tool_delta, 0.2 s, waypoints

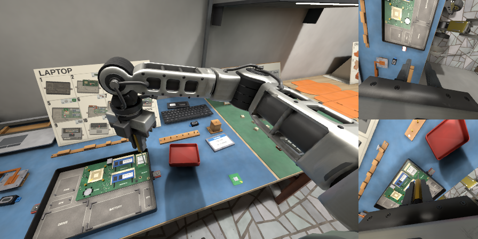R -120 305 255, 0 100 0, 94 0 -35, 16. L -349 227 67, 0 100 0, 30 0 -95, 37. Base. Head -17 39. Camera 422, 0 63 78, 100 0 0

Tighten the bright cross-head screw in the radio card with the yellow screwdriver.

R500500498500500453484 L500500500 B500500500
